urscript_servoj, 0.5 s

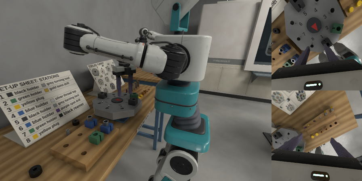R joints 110 72 -90 112 -77 100 -100, 402 -339 268, 6 5 -100, -62 -78 -8, 128. L joints 103 21 -97 116 -81 82 -113, 337 30 171, 0 -1 -100, -46 -89 1, 64. Torso joints 380. Base. Camera -45 691 472, 40 -85 -35, -90 -43 2
servoj([1.9190, 1.2563, -1.5735, 1.9544, -1.3462, 1.7533, -1.7414]) # right
rq_move(0) # right
servoj([1.7921, 0.3582, -1.6986, 2.0320, -1.4057, 1.4236, -1.9720]) # left
rq_move(128) # left
set_torso([0.380])
set_base([0.000, 0.000, 0.0000])

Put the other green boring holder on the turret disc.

servoj([1.9182, 1.2563, -1.5744, 1.9558, -1.3481, 1.7527, -1.7405]) # right
servoj([1.8117, 0.8398, -1.7835, 2.2822, -1.4706, 1.4427, -1.9812]) # left
set_base([0.000, 0.000, -0.0004])
